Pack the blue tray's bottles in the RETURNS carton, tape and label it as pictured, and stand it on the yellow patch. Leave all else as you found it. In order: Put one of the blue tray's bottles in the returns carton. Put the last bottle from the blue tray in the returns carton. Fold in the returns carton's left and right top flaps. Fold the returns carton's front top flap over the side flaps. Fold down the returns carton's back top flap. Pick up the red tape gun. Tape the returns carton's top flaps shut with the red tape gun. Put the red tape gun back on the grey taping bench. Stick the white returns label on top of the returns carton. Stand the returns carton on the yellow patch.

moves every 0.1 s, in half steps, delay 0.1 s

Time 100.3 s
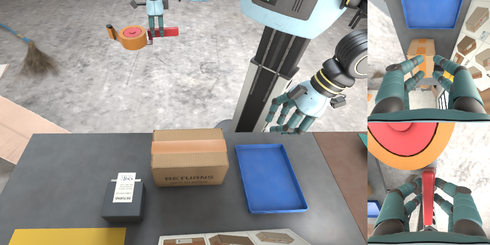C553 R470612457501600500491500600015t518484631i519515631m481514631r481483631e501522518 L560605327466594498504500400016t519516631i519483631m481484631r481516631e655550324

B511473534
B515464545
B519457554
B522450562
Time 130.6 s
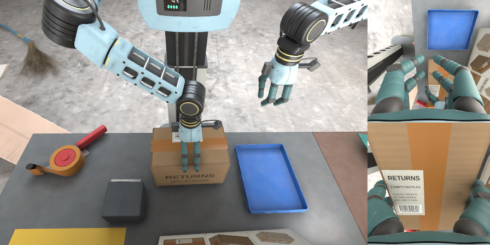C553 R503643335500600500504500400112t518418621i519584620m481584620r481418621e440548353 L562608355501600500503500400016t519516631i519484631m481484631r481516631e625550397

R499396536
R498404538r500506503
R497422534
R497446524
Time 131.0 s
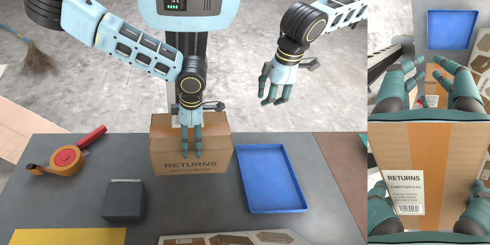C553 R503628339501600499504499400112t518418621i519584620m481584620r481418621e435539354 L562608355501600500503500400016t519516631i519484631m481484631r481516631e625550397

R498470516
hold
hold
hold
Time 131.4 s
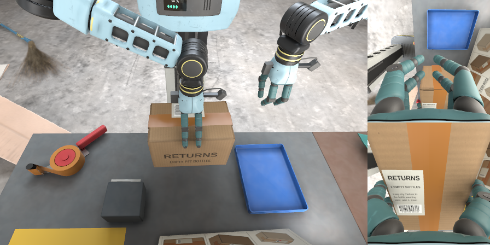C553 R503622342501600500504500400112t518418621i519583620m481584620r481418621e434536355 L562608355501600500503500400016t519516631i519484631m481484631r481516631e625550397

hold
B503498503
B512492513
B524483526
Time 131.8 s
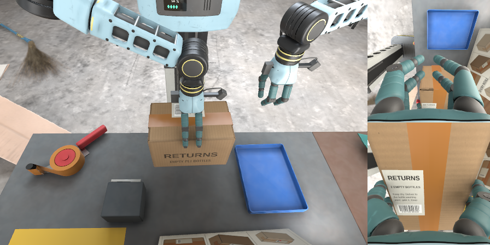C553 R503621342500600500505500400112t518418621i519583620m481584620r481418621e434536355 L562608355501600500504500400016t519516631i519484631m481484631r481516631e624550397

B536474539
R491502491502500500500 B545468547
B550466551
B549466551
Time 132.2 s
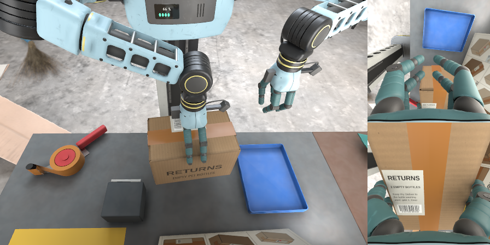C553 R504621326500600500516500401112t518418621i519583620m481584620r481418621e433536335 L560608346501600500515500401016t519516631i519484631m481484631r481516631e619550395

B544469547
B536475539
Ri500491505m500495503 B524484526
B511493512
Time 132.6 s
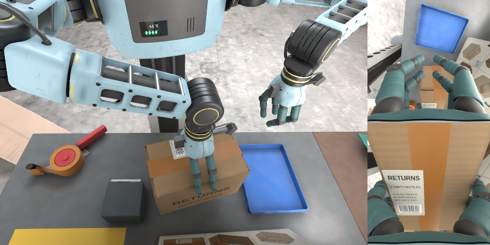C553 R506622309500600501529501404112t518418621i519583620m481584620r481418621e436535308 L560608336501600500528500404016t519516631i519484631m481484631r481516631e612550394

hold
hold
hold
hold
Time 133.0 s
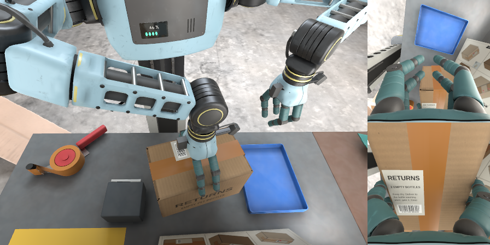C553 R508621309500600500530500404112t518418621i519583620m481584620r481418621e437535304 L561608337501600500529499404016t519516631i519484631m481484631r481516631e611550393

hold
hold
hold
hold
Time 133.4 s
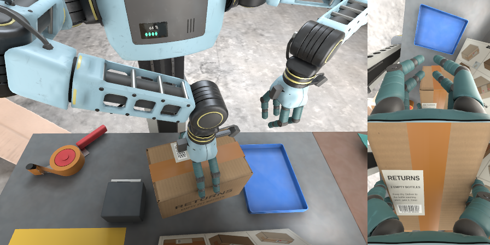C553 R507622308500600500529501404112t518418621i519583620m481584620r481418621e437536304 L561608335501600500529500404016t519516631i519484631m481484631r481516631e611550393

R490492503
R478488497
R452484485500504500500
R423484474
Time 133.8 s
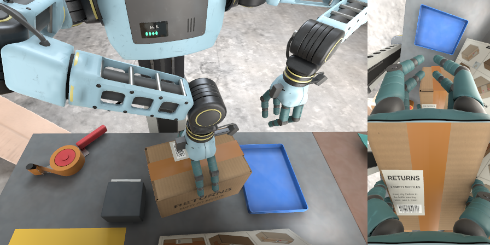C553 R506621308500600500530500404112t518418621i519583620m481584620r481418621e436535304 L561608336501600500529500404016t519516631i519484631m481484631r481516631e611550393

R394488468500506500500
R372492463500508500500
R360496459500508500500e372492520
R356498459500510500500e372494530
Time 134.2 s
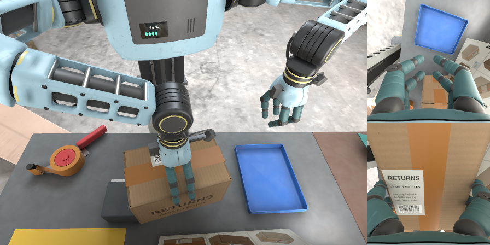C553 R490619303500600500526500404112t518418621i519583620m481584620r481418621e422533304 L561608336501600500529500404016t519516631i519484631m481484631r481516631e611550393

R356498459500508502500m500496502r500507504
R356498459500508502500
R355498456500508502500e370532558
R355498456500510502500
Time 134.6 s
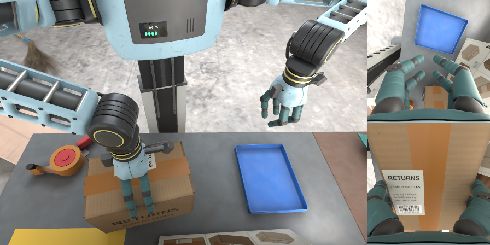C553 R468619296501600500522500402112t518418621i519583620m481584620r481418621e402533309 L561608336501600500529500404016t519516631i519484631m481484631r481516631e611550393

R355500456500510502500
R355500452500510502500e402544575
R363500443500510502500
R371498430500512502500
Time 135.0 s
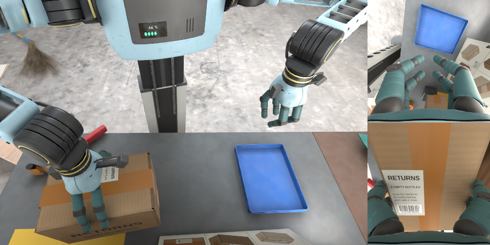C553 R446619289501600500517500402112t518418621i519583620m481584620r481418621e383539320 L560608336501600500529500404016t519516631i519484631m481484631r481516631e611550393

R381498416500512502500
R389498403500514502500
R394498395500514502500
R397498392500514502500
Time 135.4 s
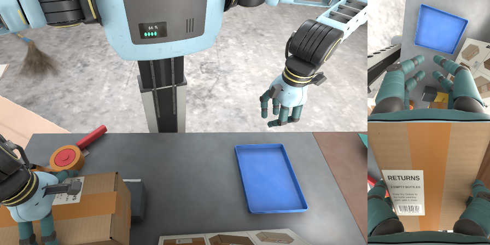C553 R428619276501600500511500401112t518418621i519583620m481584620r481418621e375543328 L560608336501600500529500404016t519516631i519484631m481484631r481516631e611550393

R402502395498514502500
R409508404498512502500
R428524423498510502500e529502470
R447542446498508502500e529506470
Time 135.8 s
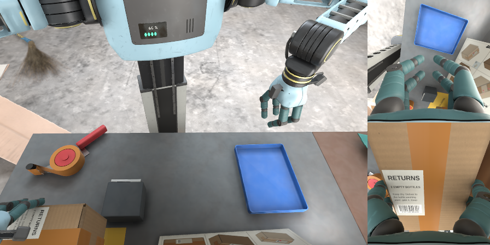C553 R413620260501600501504501400112t518418621i519583620m481584620r481418621e377544325 L560608336501600500529500404016t519516631i519484631m481484631r481516631e611550393

R470562469
R486576484
R495584495
R498586500
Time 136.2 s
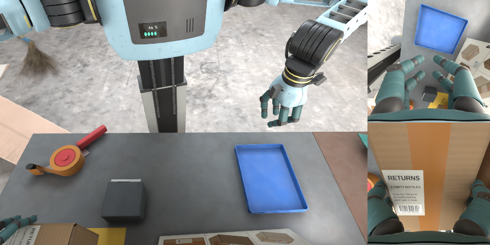C553 R408630254501600501501501400112t518418621i519583620m481584620r481418621e381546321 L560608336501600500529500404016t519516631i519484631m481484631r481516631e611550393

R500582502
R500572502
R502560502
R502548502
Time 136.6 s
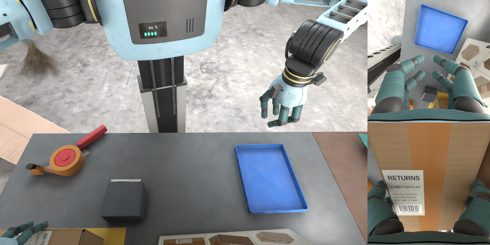C553 R408643254500600500501500400112t518418621i519583620m481584620r481418621e385551318 L560608336501600500529500404016t519516631i519484631m481484631r481516631e611550393

R502534502
R501522504
hold
hold
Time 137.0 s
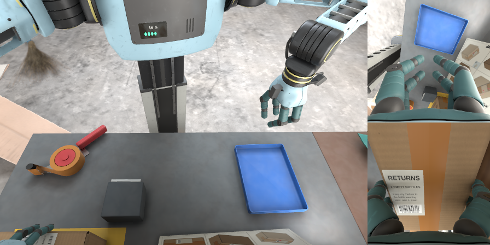C553 R408649254500600500501500400112t518418621i519583620m481584620r481418621e387554317 L560608336501600500529500404016t519516631i519484631m481484631r481516631e611550393

R500502502
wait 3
Rt500502501i500495503m500498502r500504502
Rt501500500i500501500m500501500r500499500
Rt500498499i500503499m500502499r500498499
R500502502t500495497i500505497m500504497r500495497
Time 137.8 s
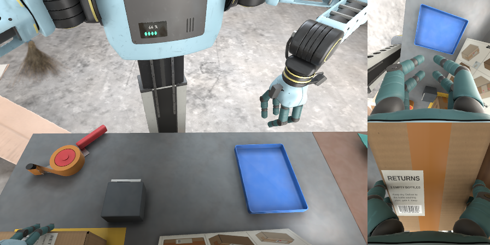C553 R408649254500600500501500400112t519417621i519585619m481585619r481417620e387554316 L561608336501600500529500404016t519516631i519484631m481484631r481516631e611550393

Rt500489493i500509493m500510493r500490493
Rt500489492
Rt500494495i500505496m500505496r500493495
Rt500499499i500502498
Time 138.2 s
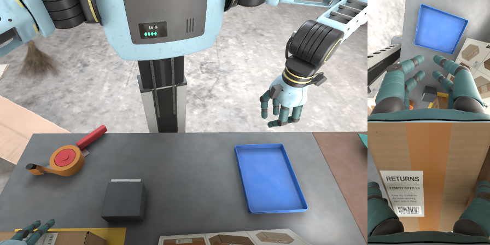C553 R408649254500600500501500400112t518406613i519592615m481594613r481409615e387554316 L561608336501600500529500404016t519516631i519484631m481484631r481516631e611550393

R501492504m500499501
R502482502
R502462502
R499438504
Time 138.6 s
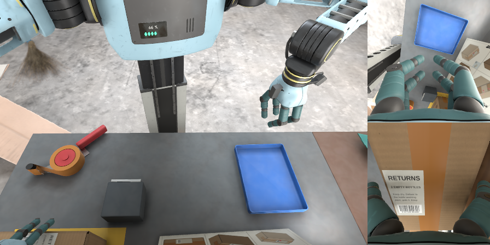C553 R408648254500600500501500400112t518407614i519591615m481594614r481406613e387554317 L561608336501600500529500404016t519516631i519484631m481484631r481516631e611550393

R500418512
R500404528
R499400548
R499400573
